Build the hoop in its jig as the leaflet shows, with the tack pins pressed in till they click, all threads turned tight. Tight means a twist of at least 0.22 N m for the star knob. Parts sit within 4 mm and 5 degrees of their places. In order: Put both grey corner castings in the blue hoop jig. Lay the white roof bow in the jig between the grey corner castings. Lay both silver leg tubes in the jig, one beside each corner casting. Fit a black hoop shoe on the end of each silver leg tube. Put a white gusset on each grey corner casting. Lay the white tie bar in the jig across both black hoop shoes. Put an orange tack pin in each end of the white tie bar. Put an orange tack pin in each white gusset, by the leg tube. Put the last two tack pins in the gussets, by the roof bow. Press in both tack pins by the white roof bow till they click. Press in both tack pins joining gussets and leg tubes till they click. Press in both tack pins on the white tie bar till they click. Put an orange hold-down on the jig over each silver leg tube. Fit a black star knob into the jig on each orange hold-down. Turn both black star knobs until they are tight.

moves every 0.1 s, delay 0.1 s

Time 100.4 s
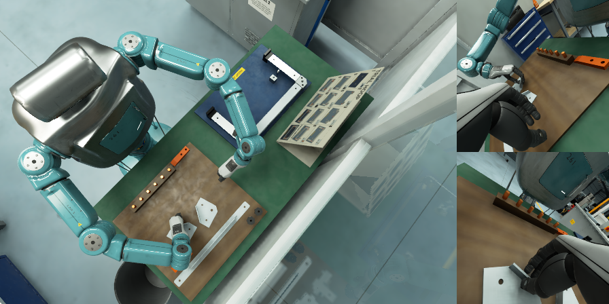C577 R447790237500600500473500596006t515537625i521559625m504557625e391730230 L497772291500600500574500567019t515470624i521436625m504436625e489713368

Rt500506500i500495500m500495500
Rt500500499i500495500m500499500
Rt500507498i499497499m500497499
Rt502518493i499491496m501494497
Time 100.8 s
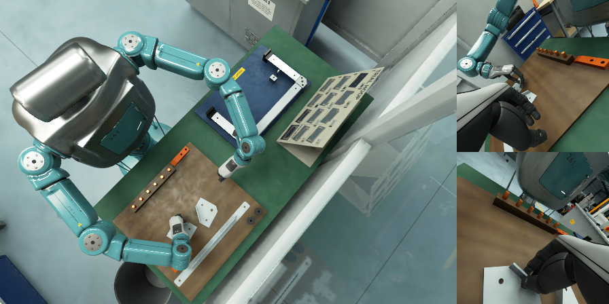C577 R447790237500600500473500596002t515538625i522554626m504555626e391730230 L497772291500600500574500567019t515470624i521436625m504436625e489713368

Rt503528488i498486493m501491495
Rt504529487i499484492m501490495
Rt503528487
hold
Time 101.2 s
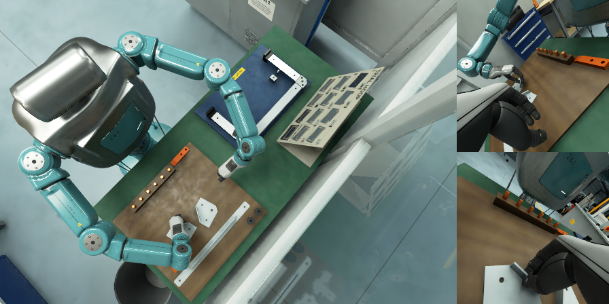C577 R447790237500600500473500596000t516540625i522554625m504554626e391730230 L497772291500600500574500567019t515470624i521436625m504436625e489713368

Rm500490495
hold
hold
R501494501t502525489i495488494m500491495
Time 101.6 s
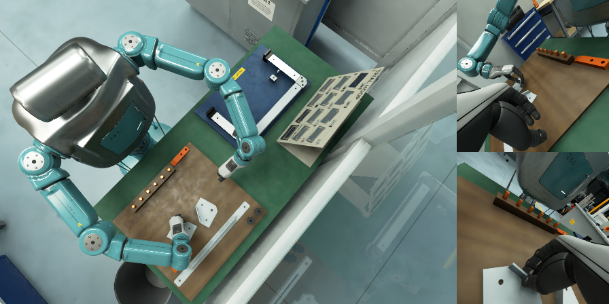C577 R447790237500600500473500596000t516540625i525553625m504554626e391730230 L497772291500600500574500567019t515470624i521436625m504436625e489713368

R503486505t502522491i495489495m501492496
R507474514500501500500t502520492i497490496m501493496
R511465523t502518493i499490496m501494497e504484497
R516463531500502500500t502517493
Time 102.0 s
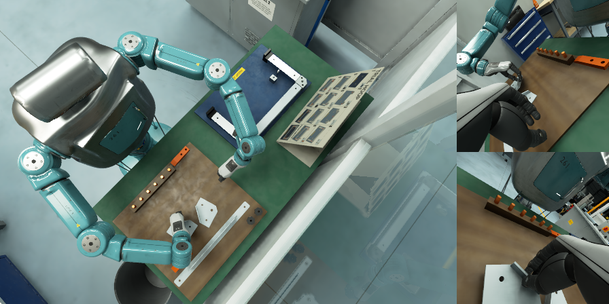C577 R449783241500600500474500596000t515540625i521554625m504554625e391728229 L497772291500600500574500567019t515470624i521436625m504436625e489713368

R519467538t502516494i499490496
R522476543500502500500i500491496m500495497
R523485546500502500500m500495498
R522493545500502500500t502515495i500491497e522497519
